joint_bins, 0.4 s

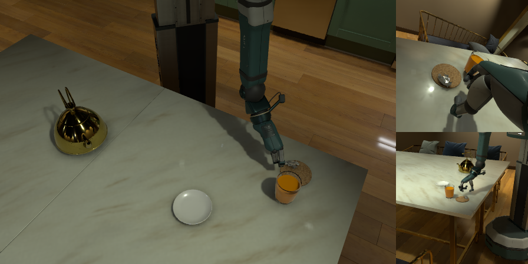R joints -12 86 86 -37 21, 610 142 31, 10 24 -97, 99 -8 9, 27, tips 16 18 108, 16 76 108, 6 44 74. Torso joints 847. Camera 1202 -254 909, -65 15 -75, 24 97 -1

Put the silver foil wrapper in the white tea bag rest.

123 135 106 149 78 78 128 127 127 128 128 128 128 128 128 128
